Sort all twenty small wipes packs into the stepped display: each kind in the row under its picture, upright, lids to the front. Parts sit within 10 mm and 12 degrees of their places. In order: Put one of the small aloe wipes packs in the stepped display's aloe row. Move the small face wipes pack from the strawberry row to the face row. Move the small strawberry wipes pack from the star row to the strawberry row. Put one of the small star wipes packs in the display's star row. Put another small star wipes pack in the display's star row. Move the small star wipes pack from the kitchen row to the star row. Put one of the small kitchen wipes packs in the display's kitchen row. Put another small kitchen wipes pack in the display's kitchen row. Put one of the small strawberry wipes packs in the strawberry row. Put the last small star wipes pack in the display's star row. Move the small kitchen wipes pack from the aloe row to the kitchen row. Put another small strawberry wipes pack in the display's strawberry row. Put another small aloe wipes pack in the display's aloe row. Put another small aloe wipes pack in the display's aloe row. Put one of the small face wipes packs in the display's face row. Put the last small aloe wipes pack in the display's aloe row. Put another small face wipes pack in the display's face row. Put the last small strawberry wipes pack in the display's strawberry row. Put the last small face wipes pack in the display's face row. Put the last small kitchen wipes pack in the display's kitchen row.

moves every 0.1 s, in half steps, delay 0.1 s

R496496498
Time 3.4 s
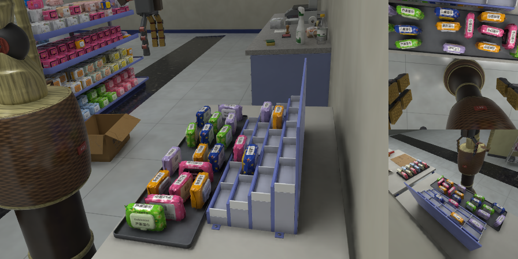C524 R459557543500600500482500402132e371431534

B501504500
B504514500
R498498501 B508529500
B512542500
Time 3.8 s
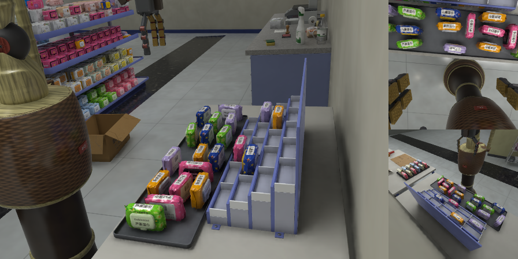C524 R460556544500600500482500402132e372431536

B515552500
B517558500
B518560500
B517557500
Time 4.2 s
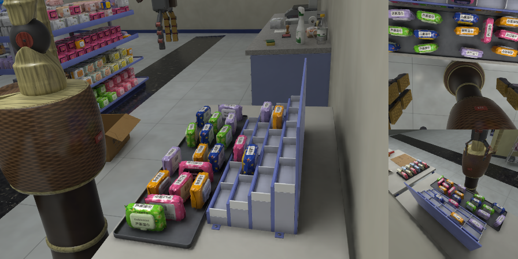C524 R472557567500600500482500402132e382431555

B515550500
B512540500
B508528500
B503513500
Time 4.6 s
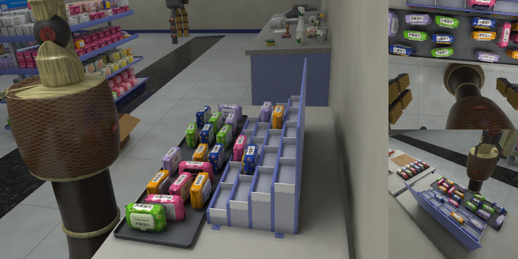C524 R481557584500600499482499402132e391431574

hold
hold
hold
hold
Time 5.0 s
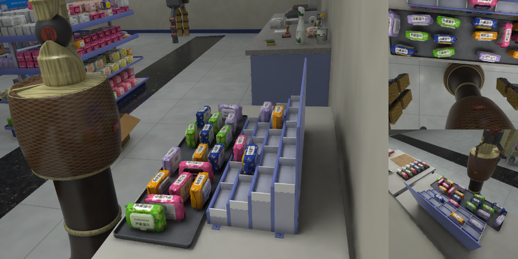C524 R480556584500600500482500402132e392430577

hold
hold
hold
hold
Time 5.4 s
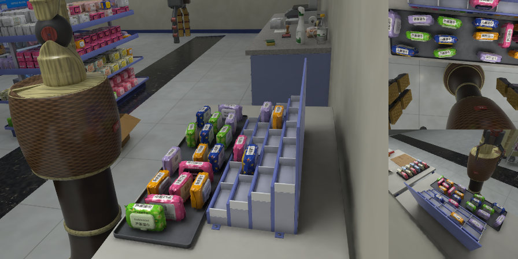C524 R481557586500600500482500402132e393431577

R494522499500514500460
R496554505500530500460
R498586511500544500460
R500600514500552500500
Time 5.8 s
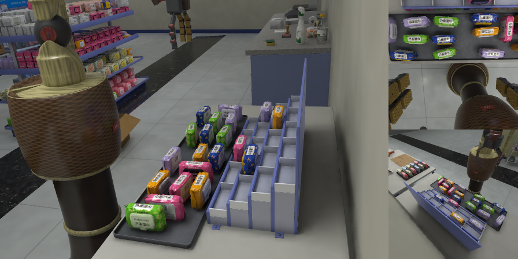C524 R481564586500600500469500405129e396432578

R497610514501556497460
R495610511501558497460
R494608509501558497460
R496608512501558497460
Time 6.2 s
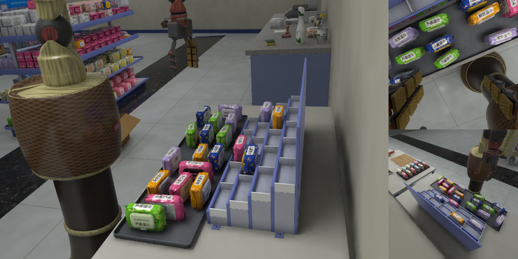C524 R481587589499600499434499425096e410438580

R497610514501558497460
R497610514501558497500
R496610512501560497500
R496608512501560497500
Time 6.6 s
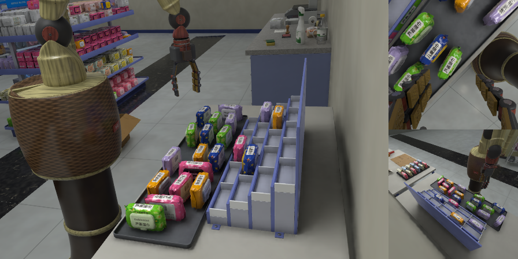C524 R481610593500600499409499459071e426450584

R496608512501558497500
R496604512501556497500
R497588509501548497500
R497566507501536497500
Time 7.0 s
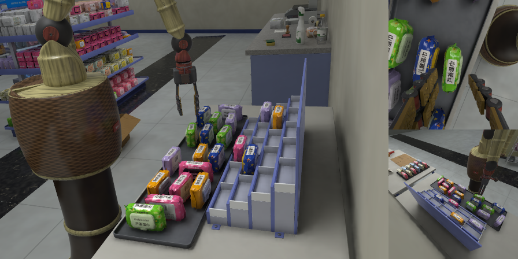C524 R480633595499600499400499499052e441465588

R498534504502520499500
R497510499
hold
hold
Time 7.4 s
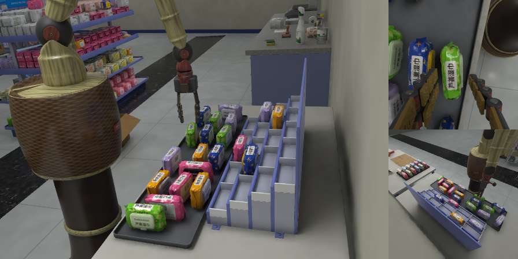C524 R481640596500600500401500511052e446472589

hold
hold
R499496498
R497494499
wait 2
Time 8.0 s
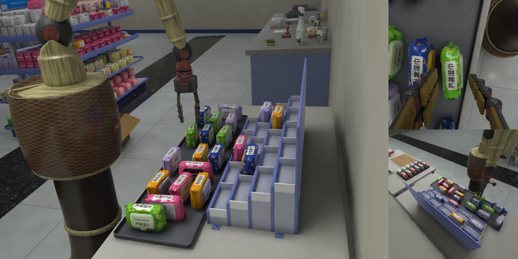C524 R481640596500600500401500511052e446472589

hold
R502514499
R502530499501502497500
R500542500
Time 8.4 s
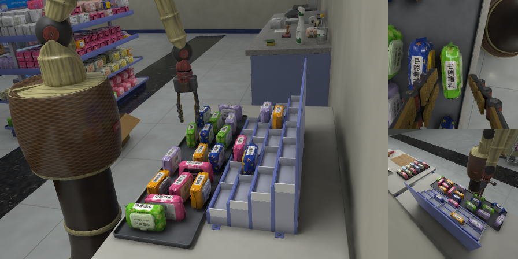C524 R481640596500600500401500511052e446473589

R500540500
R497534499
R496522498
R498510497
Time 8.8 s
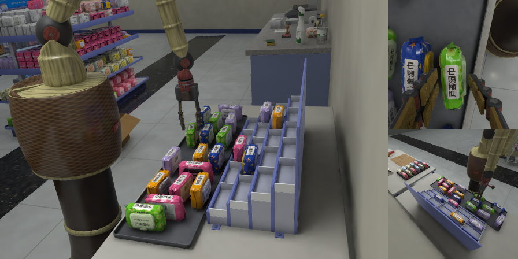C524 R481649596501600500401501512052e451480590

hold
hold
R497496499
hold
hold
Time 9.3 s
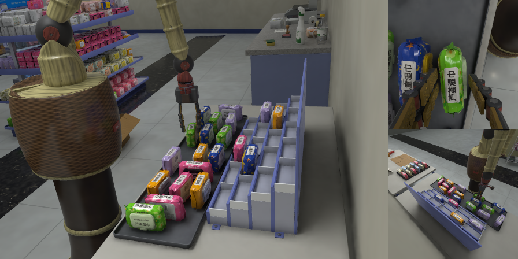C524 R481651596501600500401501512052e452481590

R497496499500500500489
hold
hold
hold
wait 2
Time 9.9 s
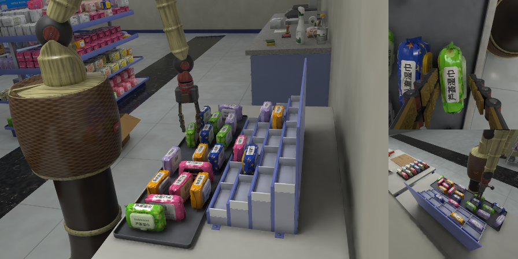C524 R481651596501600500401501512048e452481590

hold
hold
R499492498500500500497
R499484498
R499460498
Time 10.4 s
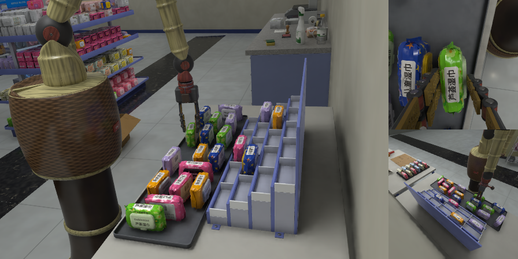C524 R481651596501600500401501512044e452481590

R496430498
R499402498
R498388497
R515394490
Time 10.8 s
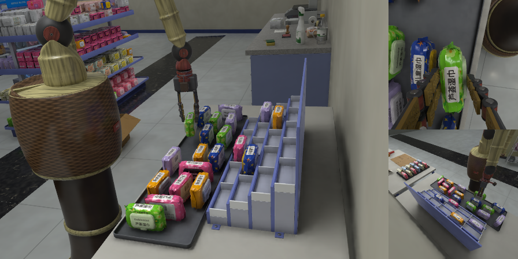C524 R481636596501600500401501512044e445471589

R546412478501504502500
R576442465501508502500
R597472458500510500500
R601496453500510500500
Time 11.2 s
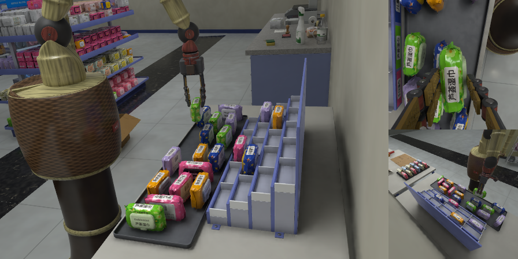C524 R492621592501600501401501516044e438461585

R601506453500510500500
R599508454499510498500
R599508454499510498500
R599508454499510498500
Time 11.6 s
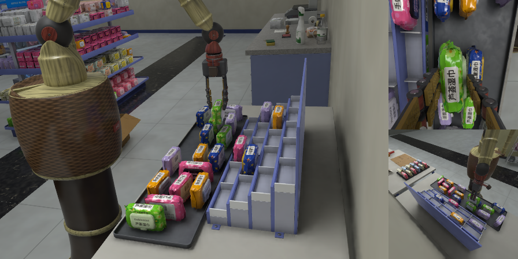C524 R514623582500600500403500523044e448469579

R599510454499510498500
R587516457501510497500
R568520468
R540518480501504497500
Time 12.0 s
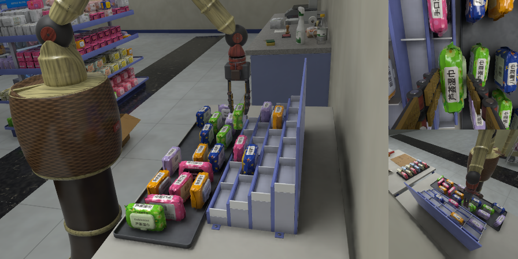C524 R533626574499600501404499530044e458480574

hold
R499496498
hold
R496496498499500498500
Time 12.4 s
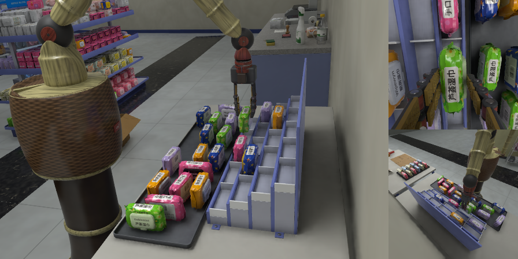C524 R537628572500600501405500531044e461485573

hold
hold
R500516500
R499536503
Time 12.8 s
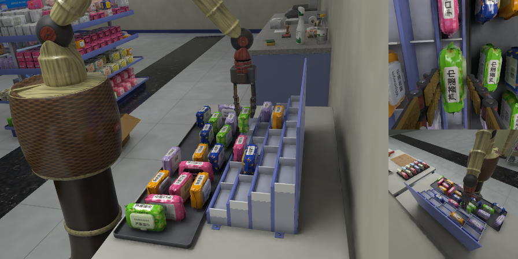C524 R537629572501600500405501531044e461485573

R497554502
R500554500
R499548498
R498536497
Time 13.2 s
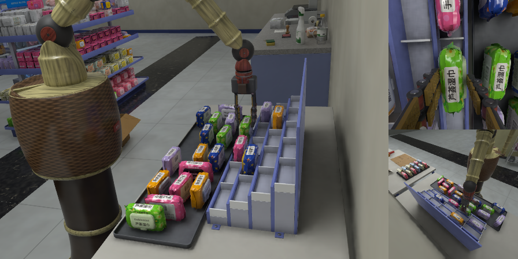C524 R537640573500600500405500531044e465492573

R496518498
hold
R497496499
hold
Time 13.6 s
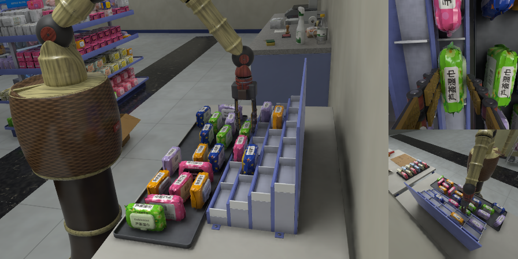C524 R537644572501600500405501531044e466496573

R499496498500500500510
R499496498500500500508
hold
hold
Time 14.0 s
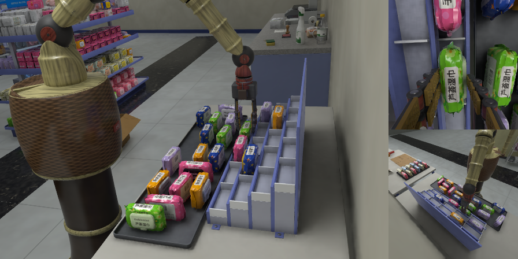C524 R538644572500600500405500531045e467496573

hold
hold
R497494499
R497476499
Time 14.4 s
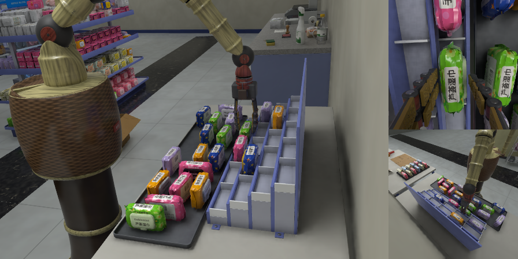C524 R538644572501600500405501531052e467496573

R497452499
R502424503
R509412513
R531418535
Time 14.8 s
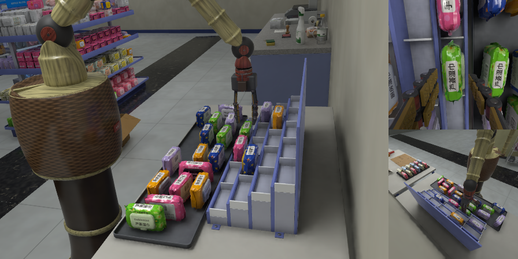C524 R538634573501600500405501531052e464490573

R547440555
R562464569
R568478575
R569488576
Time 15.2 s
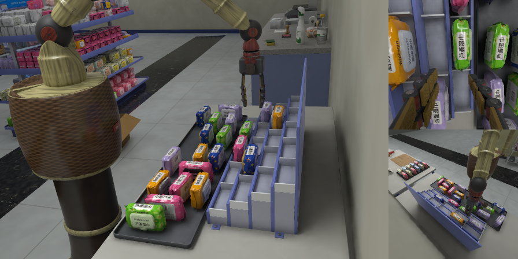C524 R551623587500600500405500531052e466491581

R564492572
R550500558
R533506541
R515506519
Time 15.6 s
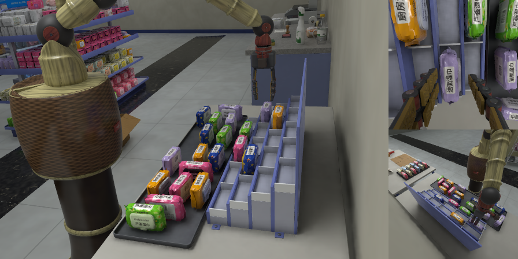C524 R561623599500600500405500531052e470499587

hold
hold
hold
hold
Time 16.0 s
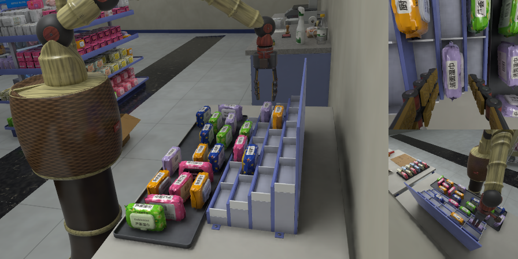C524 R563624601500600500405500531052e471502588

R497498499
hold
hold
hold
R494512499
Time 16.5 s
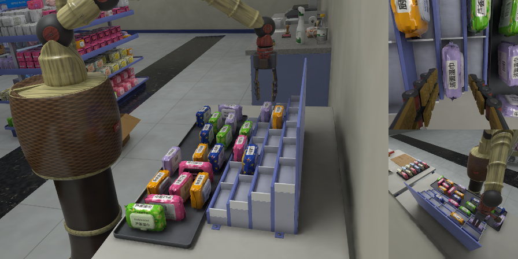C524 R563624601501600500405501531052e471503588

R496530498500498500500
R496544498
R499540498
R497532499
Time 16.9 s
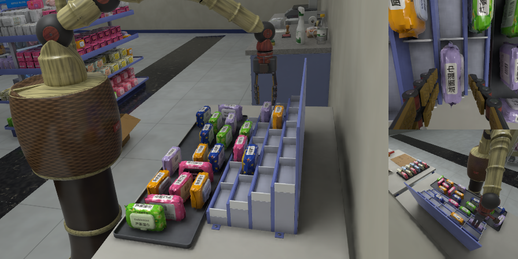C524 R563630601500600500405500530052e472507588

R497522499
R496510498
hold
hold
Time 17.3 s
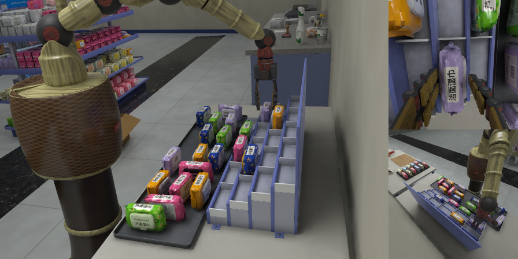C524 R563636601500600500405500530052e473511588

hold
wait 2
R497494499
hold
R496494498
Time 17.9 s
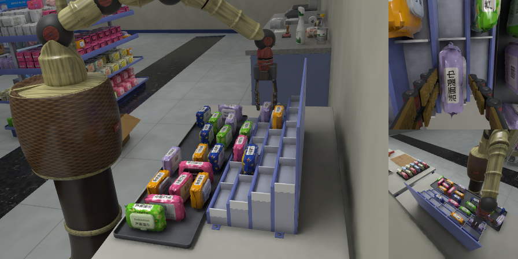C524 R563636601500600500405500530052e473511588

hold
hold
hold
R496496498500500500489
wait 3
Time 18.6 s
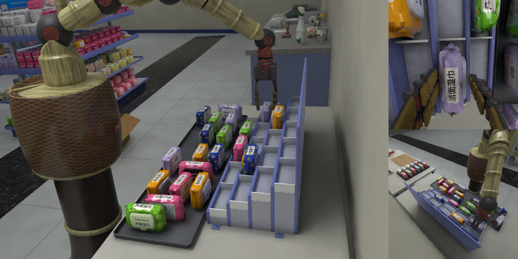C524 R563636601500600500405500530052e473510588

hold
hold
hold
hold
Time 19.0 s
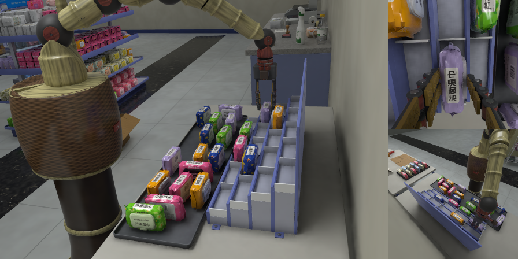C524 R563636601500600500405500530044e473510588

R497490499
R497482499
R497458499
R496428498
R492404488
